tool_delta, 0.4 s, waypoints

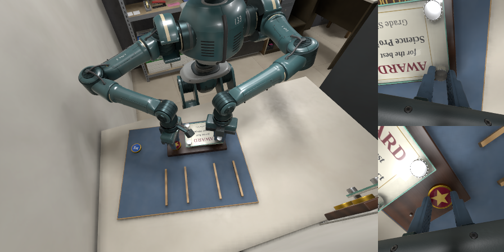R -111 631 372, -1 100 0, -29 0 -96, 32. L 79 619 381, 0 100 0, 97 0 -24, 20. Base. Camera 685, -7 81 59, 100 8 0

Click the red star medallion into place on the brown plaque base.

R500500514 L500500500500500500480 B500500500
